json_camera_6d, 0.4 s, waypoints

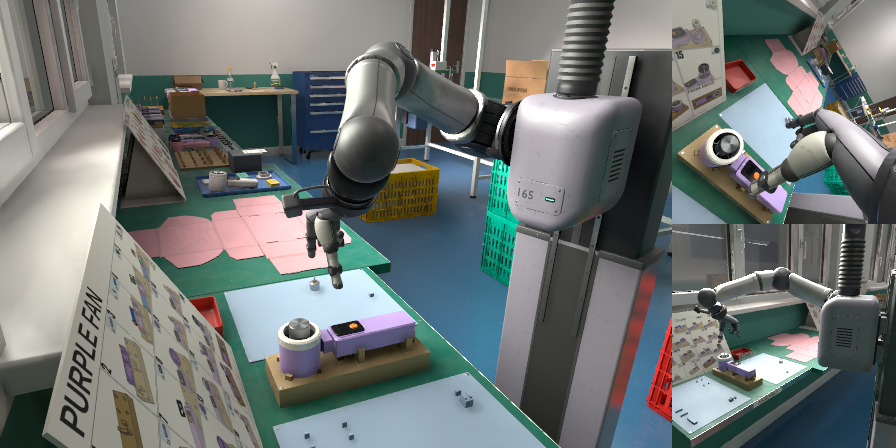R -17 56 635, 0 94 35, -37 -33 87, 61, tips 13 -11 103, 13 89 104, 5 36 63, -9 34 56. Base. Camera 448, 1 -94 -35
{"arm": {"position": [-0.017, 0.056, 0.635], "rotation": [-0.928, 0.126, -0.351, -0.373, -0.325, 0.869], "gripper": 0.061, "thumb": [0.013, -0.011, 0.103], "index": [0.013, 0.089, 0.104], "middle": [0.005, 0.036, 0.063], "ring": [-0.009, 0.034, 0.056]}, "base": [0.000, 0.000, 0.000]}

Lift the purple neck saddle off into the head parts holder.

{"arm": {"position": [-0.017, 0.070, 0.640], "rotation": [-0.928, 0.126, -0.351, -0.373, -0.325, 0.869], "gripper": 0.061, "thumb": [0.013, -0.010, 0.103], "index": [0.014, 0.089, 0.104], "middle": [0.005, 0.036, 0.063], "ring": [-0.009, 0.033, 0.055]}, "base": [0.001, 0.000, 0.001]}
